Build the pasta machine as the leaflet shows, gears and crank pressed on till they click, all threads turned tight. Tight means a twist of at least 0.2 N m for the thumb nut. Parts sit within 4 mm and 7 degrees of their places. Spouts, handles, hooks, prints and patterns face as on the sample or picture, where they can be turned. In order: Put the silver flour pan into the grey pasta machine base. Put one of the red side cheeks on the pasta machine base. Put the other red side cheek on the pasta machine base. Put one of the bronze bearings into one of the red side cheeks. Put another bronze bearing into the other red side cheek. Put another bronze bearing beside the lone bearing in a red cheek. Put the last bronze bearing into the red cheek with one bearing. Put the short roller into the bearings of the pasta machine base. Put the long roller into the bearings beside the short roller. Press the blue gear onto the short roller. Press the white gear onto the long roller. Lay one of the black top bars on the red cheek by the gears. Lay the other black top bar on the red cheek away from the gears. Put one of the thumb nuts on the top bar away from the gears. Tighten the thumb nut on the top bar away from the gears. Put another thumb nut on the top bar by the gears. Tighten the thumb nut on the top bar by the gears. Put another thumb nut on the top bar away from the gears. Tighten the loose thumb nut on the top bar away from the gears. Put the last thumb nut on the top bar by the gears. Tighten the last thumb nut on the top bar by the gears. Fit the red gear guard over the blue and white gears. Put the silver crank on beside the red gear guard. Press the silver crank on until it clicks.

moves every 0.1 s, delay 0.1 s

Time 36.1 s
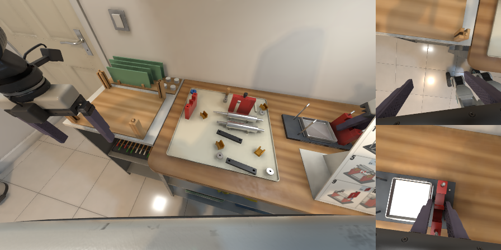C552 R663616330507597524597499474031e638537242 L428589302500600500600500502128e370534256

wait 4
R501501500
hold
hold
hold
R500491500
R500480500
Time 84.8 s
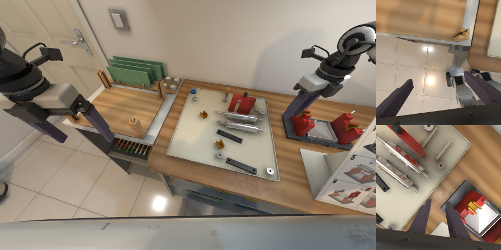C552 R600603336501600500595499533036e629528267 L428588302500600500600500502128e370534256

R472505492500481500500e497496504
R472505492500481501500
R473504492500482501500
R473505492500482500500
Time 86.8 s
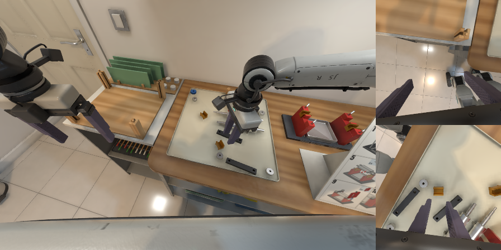C552 R539614318500600500480500598036e608528290 L428589302500600500600500502128e370534256

R488502497500492500500
R494501499500496500500
hold
hold
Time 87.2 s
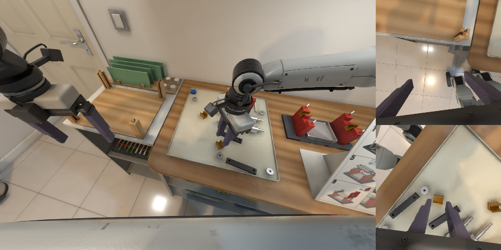C552 R535614317501600500469500595036e603528294 L428589302500600500600500502128e370534256

hold
hold
R500507500
R499515499e498504502
R499522499e497507503
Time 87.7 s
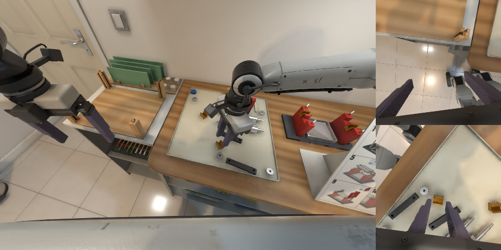C552 R535617316501600500469500595036e603529294 L428589302500600500600500502128e370534256

R500525500e498510503
R500521500
R500513500
R500506501500500501500
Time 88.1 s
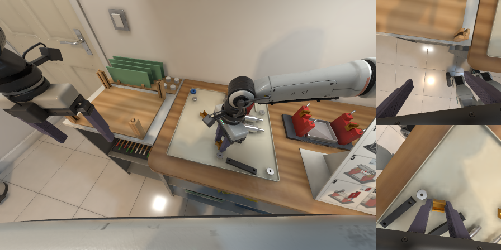C552 R534626316501600500469500595036e602532295 L428588302500600500600500502128e370534256

hold
hold
hold
R500500500500500500464
hold
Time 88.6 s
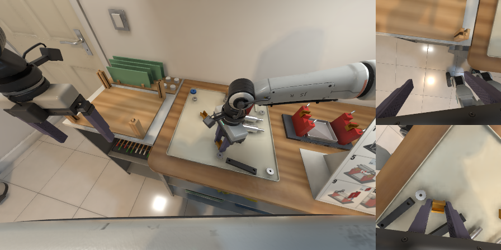C552 R535627316500600500469500595036e602533295 L428588302500600500600500502128e370534256

hold
hold
hold
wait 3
R500492499
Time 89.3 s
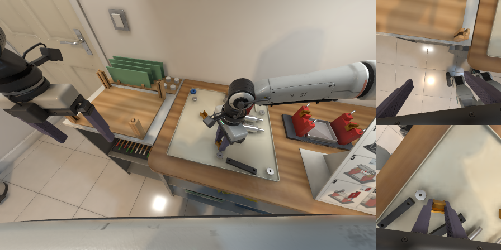C552 R535627317500600500469500595029e602533295 L428588302500600500600500502128e370534256

R500482500
R503467501500502500500
R507458502500506500500
R515466503500511500500
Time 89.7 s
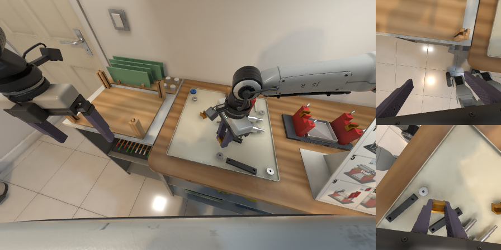C552 R535619316500600500471500596029e604529294 L428589302500600500600500502128e370534256

R523479504500516499500
R526489506499518500500
R527494506499518500500e517496485
R527496506500518500500
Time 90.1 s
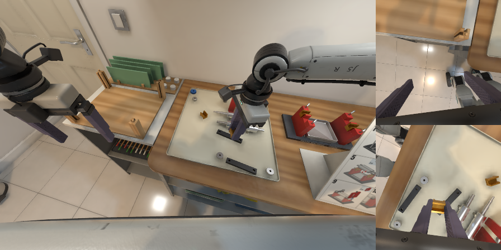C552 R545608319499600500496500600029e611525287 L428588302500600500600500502128e370534256

R526495506501518499500
R526496506500518499500
R526496506500518500500
R527495506500518500500
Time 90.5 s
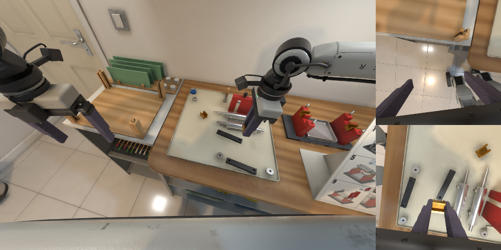C552 R556606321500600500520500598029e618525281 L428589302500600500600500502128e370534256

R527495506500518499500
R526495506500518499500
R526496506500518500500
R526495506500519500500
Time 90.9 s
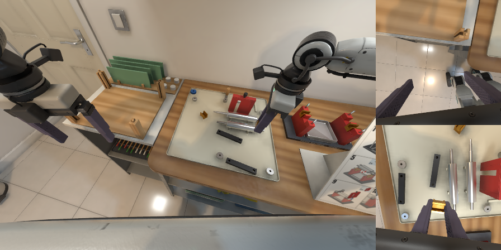C552 R567604323500600500546500589029e623526275 L428589302500600500600500502128e370534256

R526495505500518499500
R526495506500518499500e507499489
R526496506501518500500e507499488
R526496506501518500500e507500488
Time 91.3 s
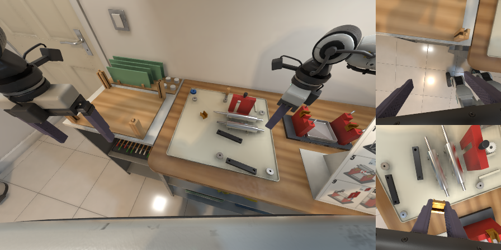C552 R580602326500600500572500570029e627527269 L428589302500600500600500502128e370534256

R527495506500518500500
R527495506500518499500
R526495506500518499500
R526495506500518500500
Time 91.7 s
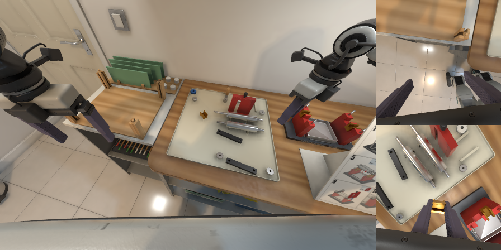C552 R592600329501600500588499547029e630527264 L428589302500600500600500502128e370534256

R526495505500518500500
R526496505500518500500
R526496506500519499500
R526495506500519499500
